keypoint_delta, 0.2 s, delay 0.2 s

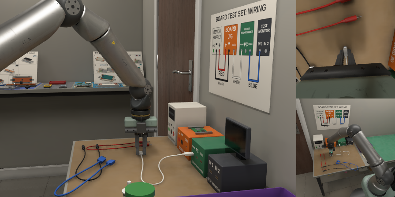R -25 352 1012, 0 100 0, 100 0 7, 12. Camera 365, 0 16 99, 100 0 0

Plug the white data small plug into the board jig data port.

R519444491506501506497501495
